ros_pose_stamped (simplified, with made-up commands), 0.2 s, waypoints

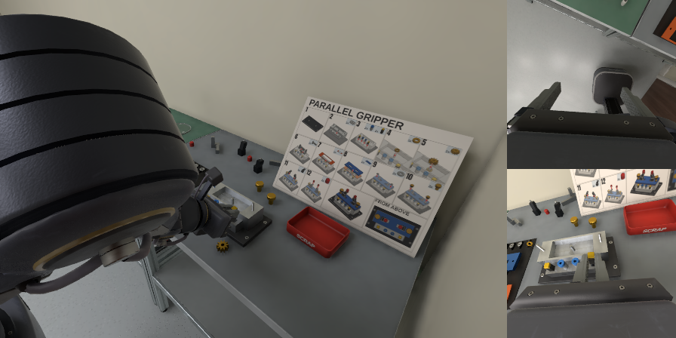R 503 -345 78, 82 -14 -56, -26 -95 -14, 11. L 434 296 230, 0 0 -100, 0 -100 0, 110. Base. Camera 93 -574 494, 78 33 -53, 41 -91 4
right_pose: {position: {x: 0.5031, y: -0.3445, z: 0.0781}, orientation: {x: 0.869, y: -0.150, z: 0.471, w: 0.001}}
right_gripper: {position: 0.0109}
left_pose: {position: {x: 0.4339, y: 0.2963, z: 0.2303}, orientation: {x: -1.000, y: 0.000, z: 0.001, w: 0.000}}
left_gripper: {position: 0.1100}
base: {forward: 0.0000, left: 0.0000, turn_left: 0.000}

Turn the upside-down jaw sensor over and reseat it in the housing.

right_pose: {position: {x: 0.5034, y: -0.3447, z: 0.0771}, orientation: {x: 0.871, y: -0.148, z: 0.469, w: 0.001}}
right_gripper: {position: 0.0000}
left_pose: {position: {x: 0.4341, y: 0.2963, z: 0.2301}, orientation: {x: -1.000, y: 0.000, z: 0.002, w: 0.000}}
